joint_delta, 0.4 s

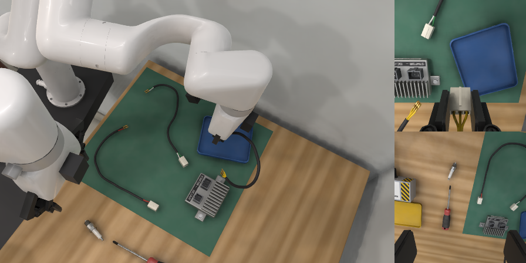R joints 38 -1 4 81 0 101 -138, 390 -34 342, 0 0 -100, 0 100 0, 89. L joints -123 -36 110 81 32 90 160, 610 243 168, -7 2 -100, 16 99 0, 22. Camera 628 -147 934, -9 43 -90, 94 33 7

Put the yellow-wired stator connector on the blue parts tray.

R500501500498500501500500 L254333603233524728473478
